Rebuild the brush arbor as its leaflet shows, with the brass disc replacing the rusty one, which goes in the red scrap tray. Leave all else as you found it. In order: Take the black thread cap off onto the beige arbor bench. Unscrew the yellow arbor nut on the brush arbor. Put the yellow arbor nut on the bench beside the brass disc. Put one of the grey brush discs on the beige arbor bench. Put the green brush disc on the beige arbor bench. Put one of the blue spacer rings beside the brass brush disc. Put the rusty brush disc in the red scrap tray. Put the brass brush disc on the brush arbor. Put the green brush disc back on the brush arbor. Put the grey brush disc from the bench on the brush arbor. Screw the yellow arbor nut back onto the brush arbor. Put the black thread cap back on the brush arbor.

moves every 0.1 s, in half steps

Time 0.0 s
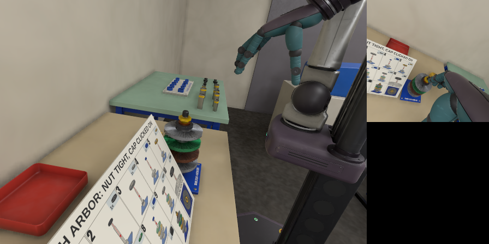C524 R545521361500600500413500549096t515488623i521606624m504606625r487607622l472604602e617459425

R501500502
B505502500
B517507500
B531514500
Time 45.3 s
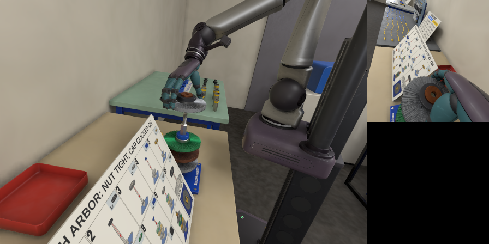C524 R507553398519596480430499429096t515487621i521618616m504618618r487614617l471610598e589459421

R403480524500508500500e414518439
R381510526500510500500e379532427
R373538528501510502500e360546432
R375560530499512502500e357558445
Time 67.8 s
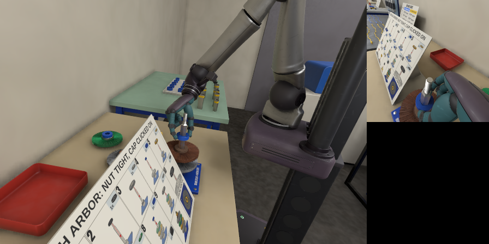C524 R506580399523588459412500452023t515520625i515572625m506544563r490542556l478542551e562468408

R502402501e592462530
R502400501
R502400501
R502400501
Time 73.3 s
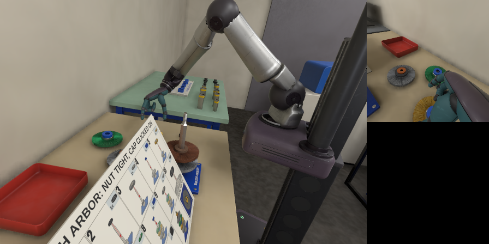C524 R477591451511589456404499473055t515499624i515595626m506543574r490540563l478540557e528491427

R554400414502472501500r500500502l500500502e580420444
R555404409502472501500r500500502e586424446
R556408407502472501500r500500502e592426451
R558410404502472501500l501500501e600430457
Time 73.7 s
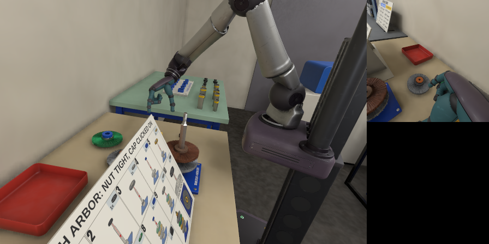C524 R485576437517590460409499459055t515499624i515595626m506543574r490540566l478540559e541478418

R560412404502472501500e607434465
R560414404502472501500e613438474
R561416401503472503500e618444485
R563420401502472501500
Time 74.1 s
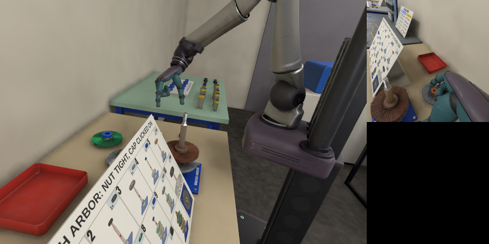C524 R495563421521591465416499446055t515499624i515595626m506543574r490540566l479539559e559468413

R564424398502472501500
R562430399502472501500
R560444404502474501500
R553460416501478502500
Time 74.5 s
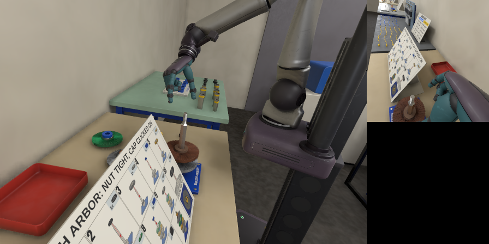C524 R504552406525592470425499434055t515499624i515595626m506543574r490540566l479539559e578461415

R542484436501484502500
R529502456501488502500
R518508476
hold
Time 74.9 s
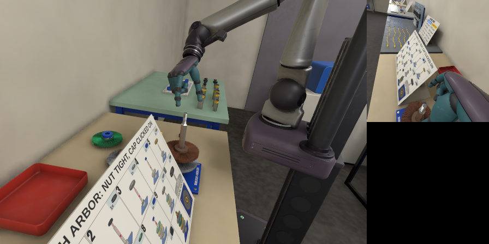C524 R508552398526592472429499429055t515499624i515595626m506543574r490540566l479539559e585460418

R505502496500498500500
hold
hold
Ri500500499
Rt500496500i500506498m500501505r500500501
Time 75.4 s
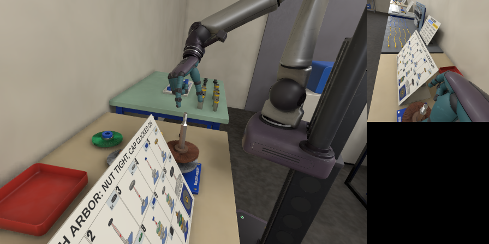C524 R509552398527592472430499429055t515499624i515594626m506543574r490540566l479539559e585460418

Rt499484497i502518493m499510522r499502514l500499507
Rt498474491i504529487m497545540r497525542l499505528
Rt500471484i506528484m498578530r495565545l494538545
Rt500480485i504516489m501576510r498582525l490579523
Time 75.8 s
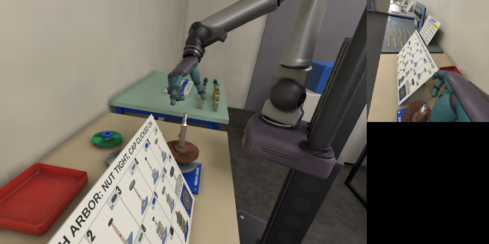C524 R509552398527592472430499429096t514475617i519621614m505582615r487562607l478545589e585460418

Rt499490491i502508493m499547494r501562501l490577499
Rt500496495m500517493r502528492l497546482
Rt501499498r501514493l501513489
R502502501t501503503i500496504m500496504r500503500l502502498
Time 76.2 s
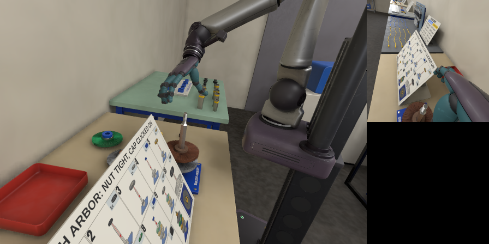C524 R509552398527592472430499429096t515464607i521629607m504630608r488625608l469620589e585460418

R502518501t500504504m500496504r500500502
R502538501t500504504m500496504
R502564501t500502501i500499500m499500500e453512468
R502582501t500505503i500498501m500499500e436518458
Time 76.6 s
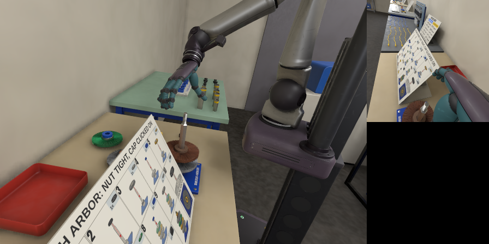C524 R509557398527592472430499429096t515468611i521625611m504626612r488625610l470621589e581461416

R502594501t500500499i500500501
R502598501t500502501i500498502m500498501
R503596503t500504502i500497502m500498501
R503594503t500506504i500495502m500497502
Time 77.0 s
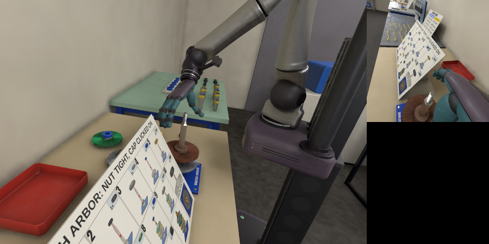C524 R509572398527592472430499429096t515471612i521623613m504624613r488625610l470621589e569465409

R502590501t500498500i500501500m500500501
R502590501t500497498i500501500m500501500e419544471
R502588501t500495498i500503499e421548473
R504586501t500498499e422550477
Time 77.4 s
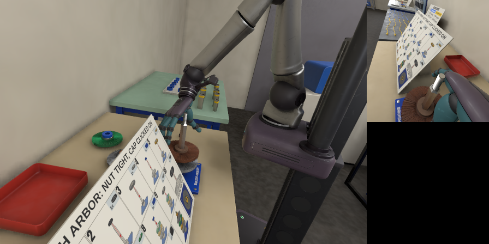C524 R509587398527592472430499429096t515470612i521623613m504624613r488625610l470621589e556471405

R504574501e435544483
R504558501
R502536501
hold
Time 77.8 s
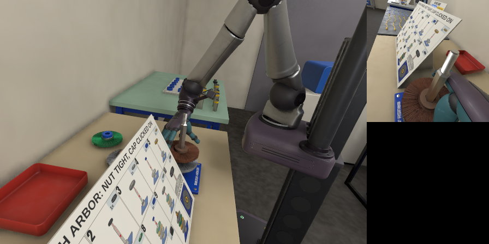C524 R509597398527592472430499429096t515470612i521624613m504624613r488625610l470621589e547477403

R502506501
hold
hold
hold
Rt500505503i500494505m500496504r500494504l501495505
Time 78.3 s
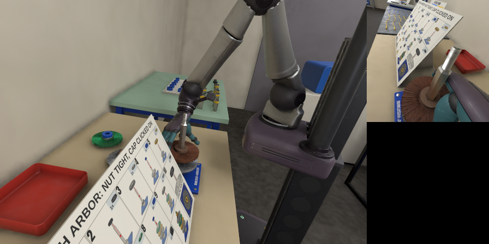C524 R509598398527592472430499429096t515470612i521624613m504624613r488625610l470621589e546478403

hold
Ri500493505m500495504r500495504l501495505
Ri500497501m500494503r500495503l501495504
Ri500497501m500494504r500495503l501495504
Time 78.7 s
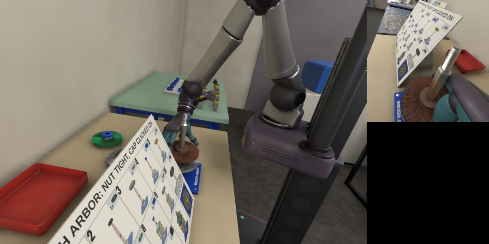C524 R509598398527592472430499429096t515475615i521619617m504619618r488619614l472614595e546478403

Rt500501501m500499500r500495503l500495504
Rt500503502r500496503l500495504
Rt500504502r500496503l500495503
Rt500505503r500501500l500494504
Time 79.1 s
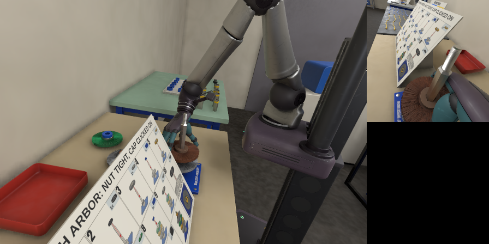C524 R509598398527592472430499429096t515477617i521619616m504619618r488614618l472608600e546478403

Rt500504502r500501499l500495503
Rt500503502l500497502
Rt500503501m500500501
Rt500502501m500500501l500502499
Rt500504503m499500500
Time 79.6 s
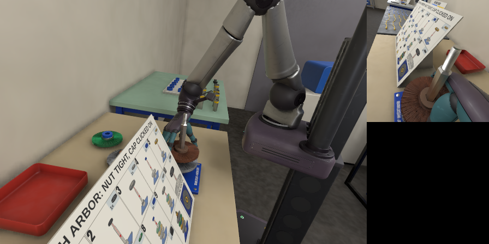C524 R509598398527592472430499429096t515482620i521619616m504619618r488615617l472604602e546478403

Rm500500499
Rm500498500l500502498
Rt500511503i500493504m500495502r500499500l500503498
Rt500522504i500487505m500492503r500497501
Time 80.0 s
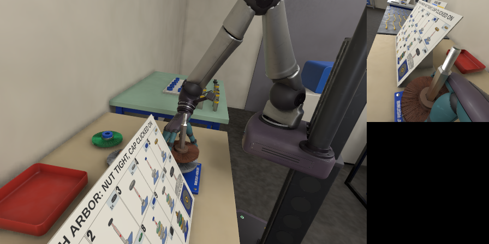C524 R509598398527592472430499429096t515484621i521619617m504619618r488615617l472607601e546478403

Rt500530504i500483506m500490503r500496501
Rt500527504
Ri499484506m500490503
hold
Rm501490503
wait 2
R502494499
R502486499
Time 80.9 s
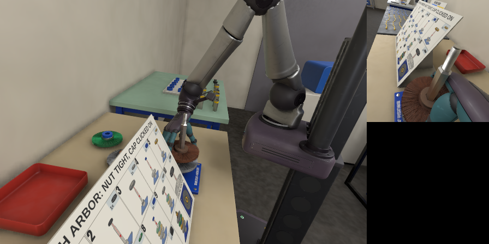C524 R509598398527592472430499429096t515487621i522618617m504618619r487614617l471609599e546478403

R502478499
R502468501
R502448501
R502430501
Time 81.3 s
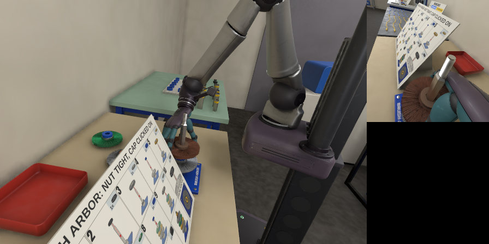C524 R509593398527592472430499429096t515487621i522618617m504618619r487614617l471609599e550475404

R502414501t499524504i498484506m501490502r501497501e575454514
R502404501e584454517
R502400501e587456521
R501394502
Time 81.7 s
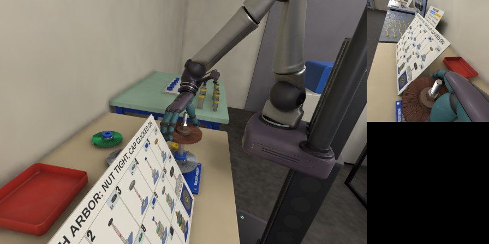C524 R509579398526592472430499429096t514487621i521618617m504618619r487614617l471609599e562468407

R501394502
R501396502
R501398502
R501398502
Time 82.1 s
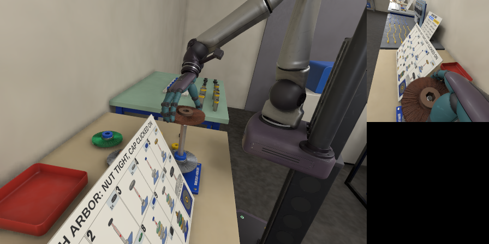C524 R509563398527592472430499429096t514487621i521617617m504617619r487614617l471609599e576462412

R496396499500502500500
R484396494500504500500
R453406482500506500500t501525504i498485505r502496502
R423422470500508500500e476506474
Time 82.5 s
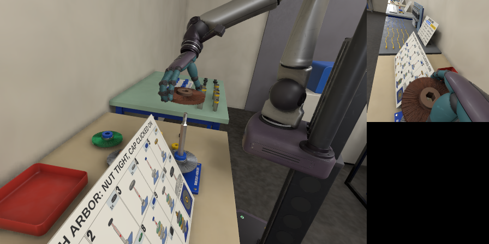C524 R505547397526592472428499430096t514486621i521617617m504617619r487614617l471609599e585460418

R392448458500508500500
R376474452500510500500
R371498450498508501500
R369516450498510501500
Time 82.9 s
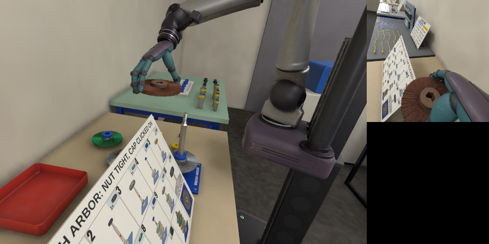C524 R485543389525592471425500434096t515486621i521617617m504617619r488613617l471609599e573464409

R372530452499510502500
R372540452499510502500i497486505m502492502r501495502e391566446
R374548453499510502500
R376554452499510502500
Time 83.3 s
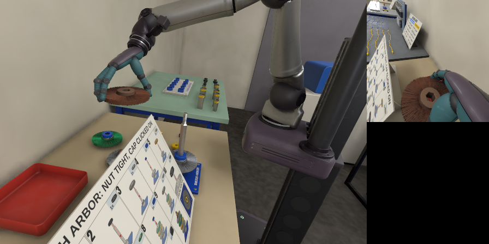C524 R464550381524592469422499438096t515486621i521617617m504617619r487613618l471609599e555473400

R378560454499510502500
R383566455499512502500
R386574458501512502500
R388580459501512502500e410600482
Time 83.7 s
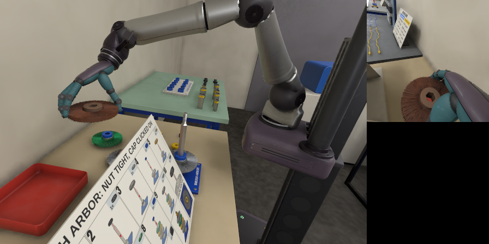C524 R445561374522592469419500442096t515486621i521617617m504617619r487613618l471609599e540486396

R393586460499510502500e413608486
R398594463499510502500
R407600464499510502500
R412608469499512502500
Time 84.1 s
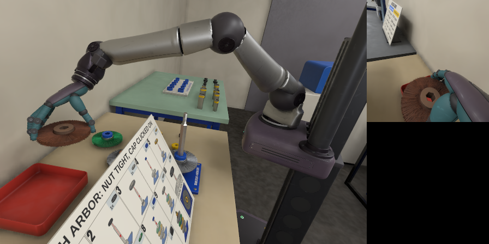C524 R429576368521592467416500446096t515486621i521617617m504617619r487613618l471609599e526503395

R423614470499512502500
R433620476499512502500
R449620481499510502500t499526504i498487504m501491502r502495502
R466612489499508502500e467604509
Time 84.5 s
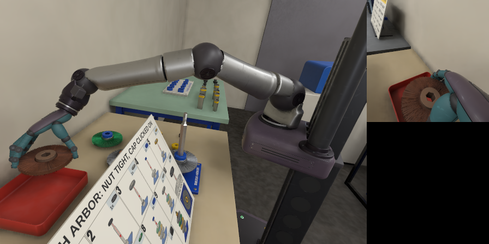C524 R418595363519592466413500451096t515486621i521617617m504617619r487613618l471609599e517522397

R480592495501508502500
R489568499
R498538501
R501516502
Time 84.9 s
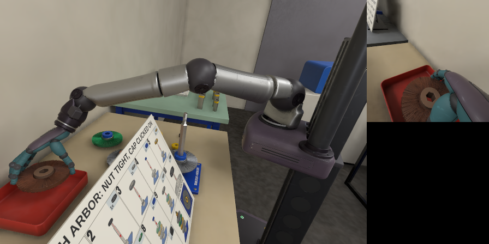C524 R416606363518592466412499453096t515486621i521617617m504617619r487613618l471609599e514533398

hold
hold
hold
R501514502
R501534504
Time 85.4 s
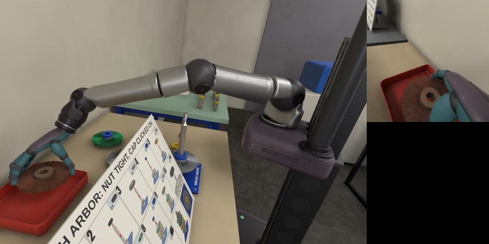C524 R415607363517592466412499453096t515486621i521617617m504617619r487613618l471609599e514533398

R501554504
R501560504
R502552501
R502538501
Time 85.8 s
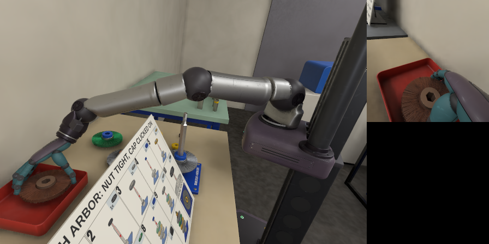C524 R415616363517592466412499453096t515486621i521617617m504617619r487613618l471609599e513540399

R504522501
hold
R504504501
hold
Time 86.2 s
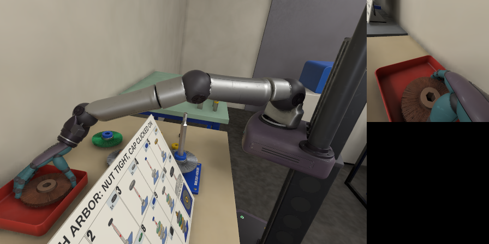C524 R415619363516593466412498453096t515486621i521617617m504617619r489614618l471609599e512542400

hold
R504502501499500498500
hold
hold
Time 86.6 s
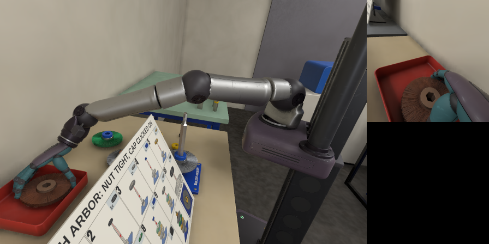C524 R415619363515592465411497454096t515486621i521617617m504617619r489614618l471609599e512542400

hold
R502496501500500500500
hold
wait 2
R502496501500500500500r499495502
